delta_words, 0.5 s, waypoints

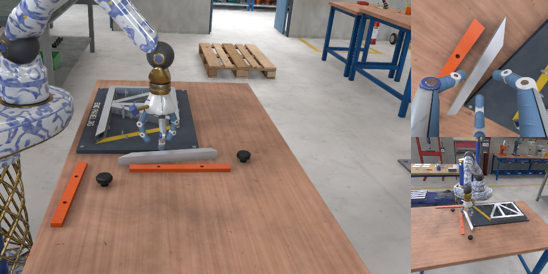R -104 539 1129, 0 100 1, -26 -1 97, 56, tips 0 -36 147, 31 18 147, -31 18 147. Base. Camera 604, 2 42 91, 100 -6 0

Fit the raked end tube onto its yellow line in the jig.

R left 8 down 40 near 1 tipaway 0 close 1t500500500i500500500m500500500 B500500500
